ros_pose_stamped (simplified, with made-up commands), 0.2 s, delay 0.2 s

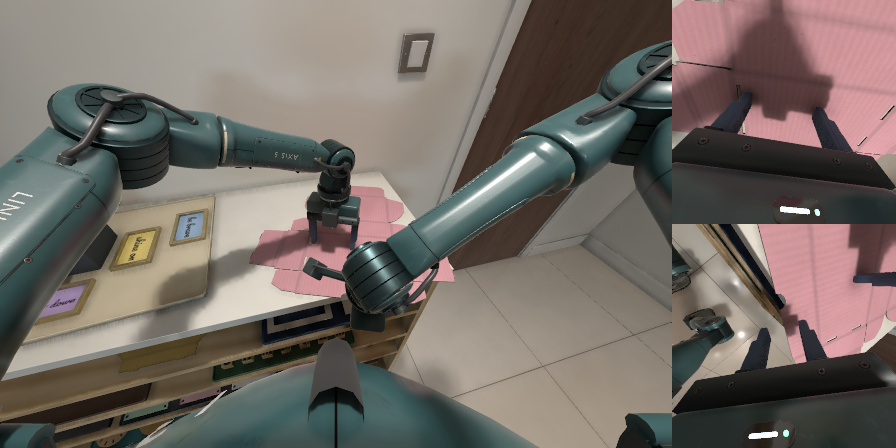R 339 -53 27, 39 -4 -92, 92 -10 39, 40. L 499 7 16, -9 2 -100, -20 -98 0, 85. Base. Head 0 43. Camera 111 0 434, 73 0 -68, 0 -100 0
right_pose: {position: {x: 0.3390, y: -0.0531, z: 0.0271}, orientation: {x: 0.730, y: 0.654, z: 0.132, w: 0.148}}
right_gripper: {position: 0.0403}
left_pose: {position: {x: 0.4990, y: 0.0068, z: 0.0156}, orientation: {x: -0.994, y: 0.101, z: 0.045, w: 0.005}}
left_gripper: {position: 0.0847}
base: {forward: 0.0000, left: 0.0000, turn_left: 0.000}
head: {pan: 0.000, tilt: 0.751}

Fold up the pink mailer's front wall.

right_pose: {position: {x: 0.3636, y: -0.0563, z: 0.0056}, orientation: {x: 0.730, y: 0.654, z: 0.132, w: 0.148}}
left_pose: {position: {x: 0.4942, y: 0.0067, z: 0.0015}, orientation: {x: -0.993, y: 0.105, z: 0.054, w: 0.008}}
base: {forward: -0.0001, left: 0.0002, turn_left: 0.000}
head: {pan: 0.002, tilt: 0.751}
